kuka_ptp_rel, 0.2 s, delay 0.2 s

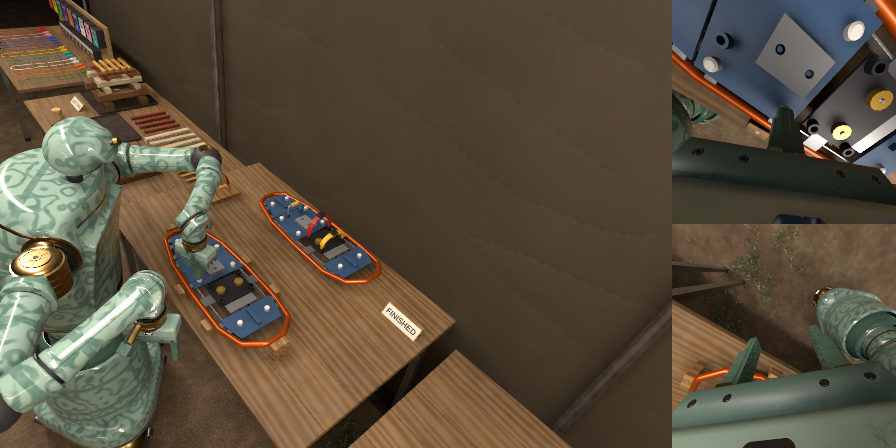R joints 103 89 -71 134 -124 129 97, 358 -372 951, 0 -1 -100, -99 13 0, 66. L joints 109 4 -93 102 126 -104 9, 409 -56 879, 0 0 -100, 84 -54 0, 0. Torso joints 204. Base. Camera 572 -970 1829, 19 76 -62, 98 -14 12

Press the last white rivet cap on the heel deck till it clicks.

R: PTP_REL {A1 -0.09, A2 -0.04, A3 -0.09, A4 -0.09, A5 -0.03, A6 -0.13, A7 0.02}
L: PTP_REL {A1 -0.11, A2 -0.02, A3 -0.03, A4 -0.12, A5 -0.06, A6 0.00, A7 -0.10}
